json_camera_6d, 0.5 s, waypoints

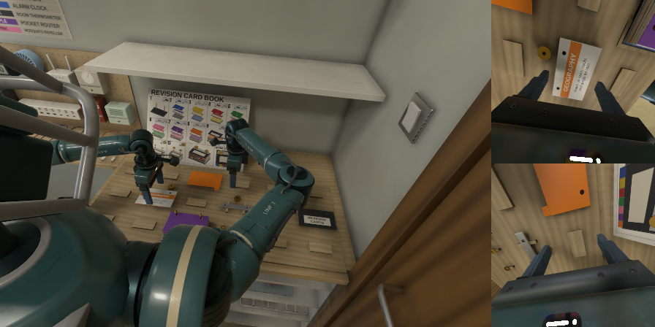R -41 47 919, -7 76 64, 12 -64 76, 88. L -317 95 849, -6 75 66, -11 65 -75, 88. Base. Camera 700, 6 -76 -65
{"right": {"position": [-0.041, 0.047, 0.919], "rotation": [-0.991, -0.128, 0.049, 0.119, -0.635, 0.763], "gripper": 0.088}, "left": {"position": [-0.317, 0.095, 0.849], "rotation": [0.992, 0.119, -0.046, -0.113, 0.647, -0.754], "gripper": 0.088}, "base": [0.000, 0.000, 0.000]}

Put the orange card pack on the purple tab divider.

{"right": {"position": [-0.038, 0.050, 0.931], "rotation": [-0.991, -0.124, 0.050, 0.119, -0.642, 0.757], "gripper": 0.088}, "left": {"position": [-0.317, 0.095, 0.849], "rotation": [0.992, 0.119, -0.047, -0.113, 0.647, -0.754], "gripper": 0.088}, "base": [0.000, 0.000, 0.000]}
